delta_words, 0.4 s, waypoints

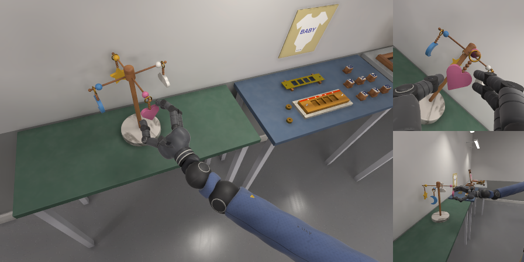R -106 615 510, -58 1 82, 68 -56 48, 64, tips 0 -44 176, 15 43 178, -15 43 178. Base. Camera 862, 5 80 59, 100 -6 0

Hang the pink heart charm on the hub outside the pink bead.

R right 6 near 9 open 1t500500500i500500500m500501500 B500500500
